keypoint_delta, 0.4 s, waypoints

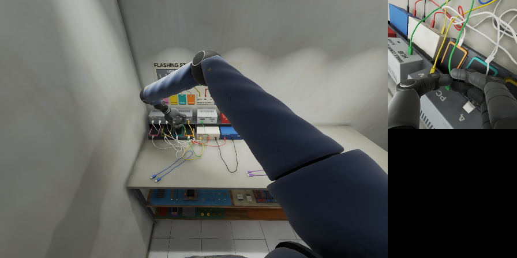R -97 632 806, 47 84 27, -78 54 -33, 0, tips 0 -11 159, 15 6 159, -15 8 161. Base. Camera 761, 0 65 76, 100 0 0

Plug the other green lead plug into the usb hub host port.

R499501503501499501501500501t500503498i500498499m500497499 B500500500
